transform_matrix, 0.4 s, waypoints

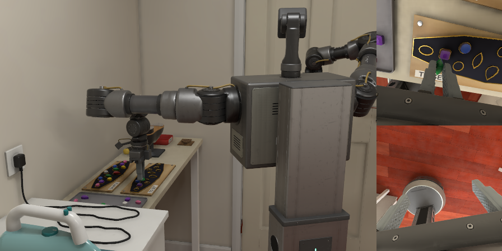R 513 -319 223, 0 0 -100, 0 -100 0, 110. L 410 469 59, 0 -1 -100, 90 -44 0, 13. Base. Camera -1220 582 679, 95 -18 -24, -19 -98 -2
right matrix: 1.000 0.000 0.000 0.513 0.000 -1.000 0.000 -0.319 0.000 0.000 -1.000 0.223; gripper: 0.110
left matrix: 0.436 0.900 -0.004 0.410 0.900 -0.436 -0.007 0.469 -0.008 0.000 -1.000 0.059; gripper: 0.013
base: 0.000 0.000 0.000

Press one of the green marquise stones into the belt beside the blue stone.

right matrix: 1.000 0.000 0.000 0.513 0.000 -1.000 0.001 -0.320 0.000 -0.001 -1.000 0.223
left matrix: 0.422 0.907 -0.003 0.477 0.907 -0.422 0.000 0.450 -0.002 -0.003 -1.000 0.058; gripper: 0.000
